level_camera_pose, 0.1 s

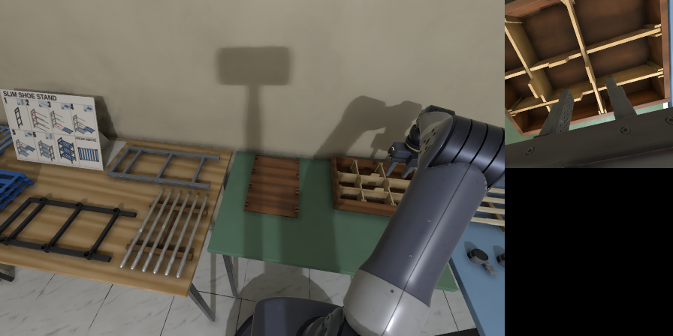R 504 588 513, 0 100 1, 99 0 -16, 45. Base. Camera 718, 0 74 67, 100 0 0
R626647378500600501599500484045 B500500500

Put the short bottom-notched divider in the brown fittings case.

R623636374500600501599500484045
